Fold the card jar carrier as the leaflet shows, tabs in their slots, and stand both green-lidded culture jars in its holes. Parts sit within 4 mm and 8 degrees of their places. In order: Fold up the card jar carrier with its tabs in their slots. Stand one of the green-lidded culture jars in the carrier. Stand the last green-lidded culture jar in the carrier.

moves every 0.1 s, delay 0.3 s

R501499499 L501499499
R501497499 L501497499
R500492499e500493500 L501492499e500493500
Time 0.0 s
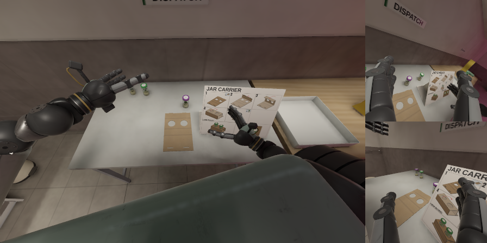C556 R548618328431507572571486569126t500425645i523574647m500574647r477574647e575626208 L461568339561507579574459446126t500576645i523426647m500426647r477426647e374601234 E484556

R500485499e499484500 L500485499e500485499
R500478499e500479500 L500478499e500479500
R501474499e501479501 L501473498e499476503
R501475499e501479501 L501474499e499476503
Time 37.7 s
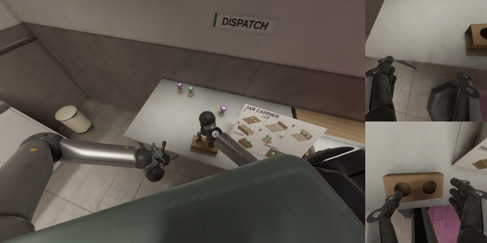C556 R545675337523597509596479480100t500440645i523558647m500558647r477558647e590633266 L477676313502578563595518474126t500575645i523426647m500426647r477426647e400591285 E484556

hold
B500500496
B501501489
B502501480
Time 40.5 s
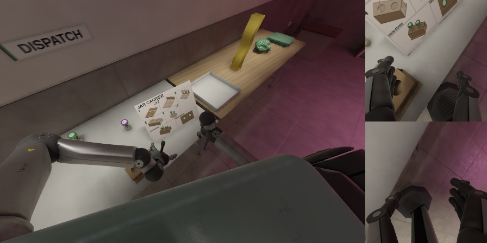C556 R545675337522597509596480480100t500440645i523558647m500558647r477558647e589633267 L476676313501578562595519475126t500575645i523426647m500426647r477426647e398591282 E484556

B503501469
B502501477
B501501486
B501501494
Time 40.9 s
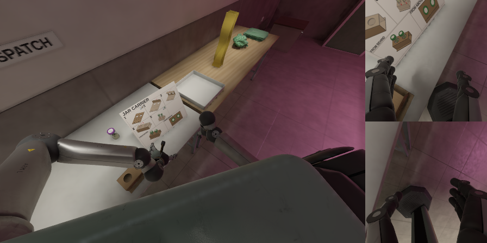C556 R545675337522597509596480480100t500440645i523558647m500558647r477558647e590633266 L476676313501578562595519475126t500575645i523426647m500426647r477426647e398591283 E484556

hold
hold
hold
hold
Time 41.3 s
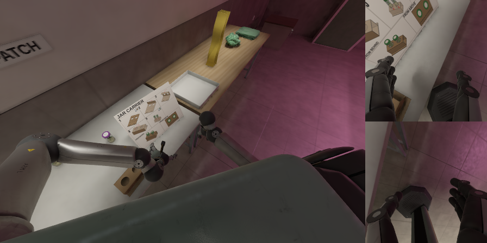C556 R545675337522597509596480480100t500440645i523558647m500558647r477558647e590633266 L476676313501578562595519475126t500575645i523426647m500426647r477426647e399591284 E484556

E501500
E514500
E540499
E574498
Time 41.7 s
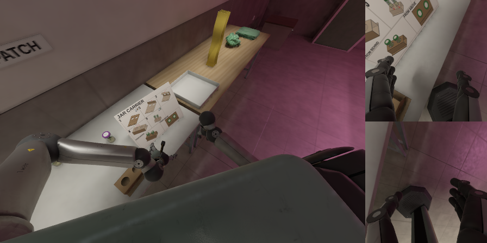C556 R545675337522597509596480480100t500440645i523558647m500558647r477558647e590633266 L476676313501578562595519475126t500575645i523426647m500426647r477426647e399590284 E484556

E607498
E631497
E642497
E640497
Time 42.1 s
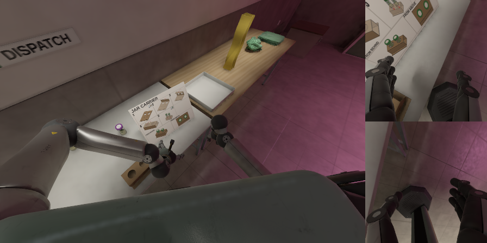C556 R564675327524597504590480463100t500440645i523558647m500558647r477558647e595633249 L492676317513578561588519457126t500575645i523426647m500426647r477426647e411591303 E495555

E624497
E598498
E562499
hold
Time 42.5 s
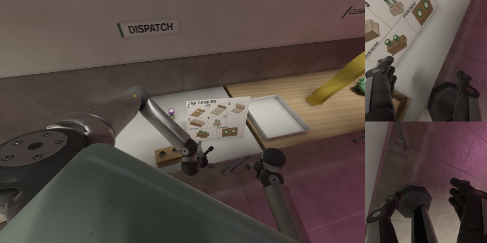C555 R606675277522597490554480418100t500440645i523558647m500558647r477558647e588634194 L541676309545578543549519415126t500575645i523426647m500426647r477426647e466591343 E529555

hold
hold
hold
hold
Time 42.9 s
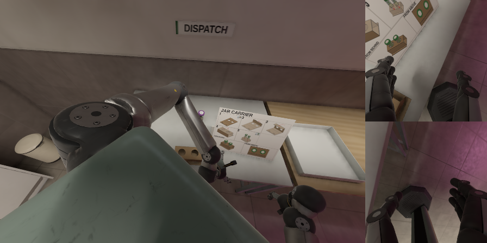C554 R615675247519597485530480407100t500440645i523558647m500558647r477558647e575634173 L560676295555578529524519405126t500575645i523426647m500426647r477426647e497591349 E545554

hold
L491499511495492498500t500499500i500501500m500501500r500501500
L483499524489483496500t500496502i500502501m500502501r500502501
L475498536484475494500t500487504i500507502m500507502r500507502
L470498543481470493500t500498500i500503500m500503500r500502500e453475524
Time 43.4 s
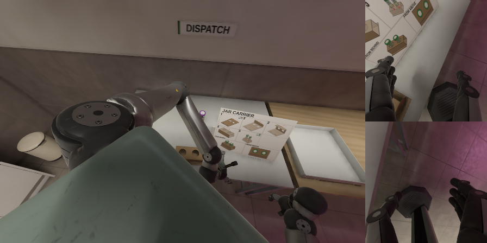C554 R615675247518597484529480407100t500440645i523558647m500558647r477558647e574634172 L560676295555578529525518405126t500575645i523426647m500426647r477426647e498591349 E545554

L469498545480468492500t500499498i500503499m500503499r500502499e443479520
L469499545480467492500t500502498i500502499m500502499r500501499
L469498545482467492500t500499498i500503499m500503499r500502499
L469498545482466492500t500497499i500504499m500504499r500503499
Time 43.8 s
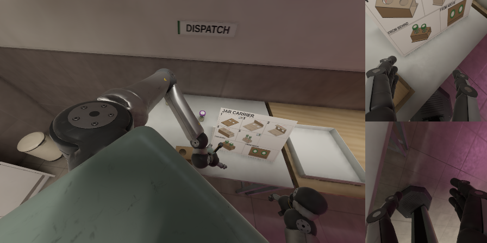C555 R615675247518597485529480407100t500440645i523558647m500558647r477558647e574634172 L550676312550581530561492421119t500568647i523431648m500431648r477431648e484582357 E545554

L469498546482465492500i500504500m500504500r500503500
L469499546484466492500t500497500i500505500m500505500r500504500
L469499546485465492500t500497500i500504500m500504500r500504500
L469499545485465492500t500497500i500505500m500505500r500504500
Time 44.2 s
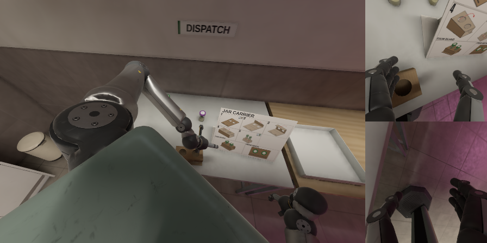C555 R615675247518597484529480407100t500440645i523558647m500558647r477558647e575634172 L537676332544584531588466467115t500567645i523435646m500435646r477434647e457576361 E545554

L469498546485465491500t500497500i500504500m500504500r500504500e467485491
L470498544486465491500t500496500i500505500m500505500r500504500e474487491
L470498544487464492500i500504500m500504500r500504500e478488493
L469498545487464492500t500495500i500505500m500505500r500504500
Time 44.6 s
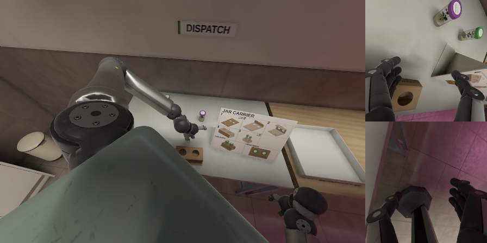C555 R615675247518597484529479407100t500440645i523558647m500558647r477558647e575634172 L524676352538587532586454524106t500564645i523440646m500440646r477438647e437571358 E545554

L470498546487463491500i500504500m500504500r500504500
L470498545488464491500t500495500i500505500m500505500r500504500
L470498545489464492500i500504500m500504500r500504500
L469498545490463492500t500495500i500505500m500505500r500504500
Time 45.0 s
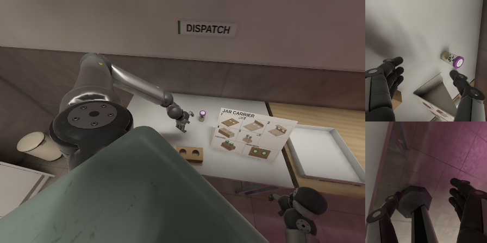C555 R615675247518597484529479407100t500440645i523558647m500558647r477558647e575634172 L511675372531589532553455572097t500560645i523445646m500445646r477443647e426565354 E545554

L470498544491462491500t500493500i500504500m500504500r500504500
L470498545491462491500t500496500i500504500m500504500r500504500
L469497545492462492500t500497500r500504500
L470497544493463492500t500497500r500505500
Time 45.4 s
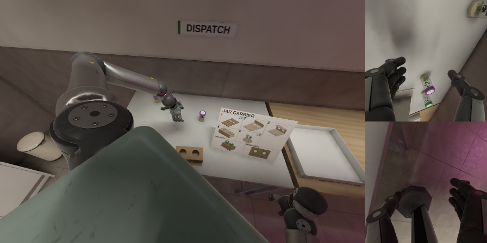C555 R615675247519597484529479407100t500440645i523558647m500558647r477558647e575634172 L498675392525591533501466594088t500556645i523450646m500450646r477447647e421563352 E545554

L470498544493462491500t500496500
L470498545494462491500t500497500i500501500m500501500r500500499e514502508
L470498545495462491500t500494500i500504500m500504500r500503500
L471497543496463492500t500500499i500501500m500501500r500501500
